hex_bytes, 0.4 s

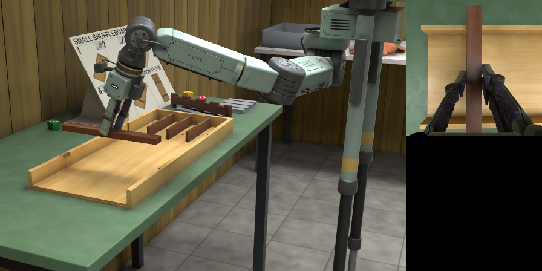R -222 407 1371, -34 93 16, 40 -1 92, 27. Base. Camera 543, 0 30 95, 100 -1 0

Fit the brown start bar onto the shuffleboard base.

7C87D988C800800800FF6800800800
